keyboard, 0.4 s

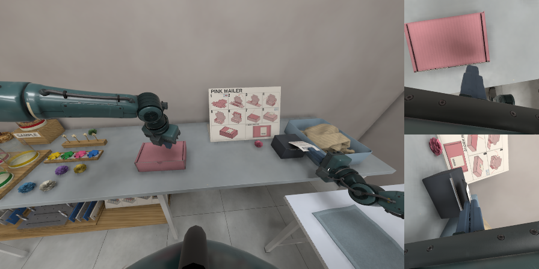R 464 407 409, -9 13 99, -1 -99 13, 0. L -131 357 392, 3 94 33, 96 7 -28, 0. Base. Camera 523, 0 61 79, 100 0 0

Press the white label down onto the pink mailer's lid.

R> a68 r16 s7 k3 x1 L> a19 r2 w61 e34 j7
